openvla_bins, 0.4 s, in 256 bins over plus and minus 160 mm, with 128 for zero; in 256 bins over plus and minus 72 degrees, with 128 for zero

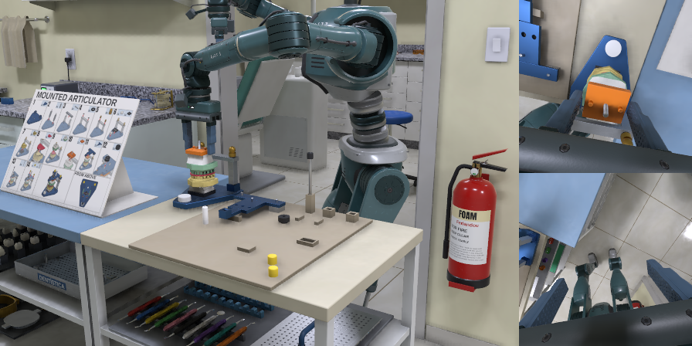R -119 -346 1799, 2 96 26, -8 -26 96, 110. L -150 -63 1500, 2 96 27, -82 -14 55, 63. Base. Camera 1332, -2 -96 -26

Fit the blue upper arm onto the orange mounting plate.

128 128 128 128 128 128 255 140 92 106 128 128 128 146 128 128 128
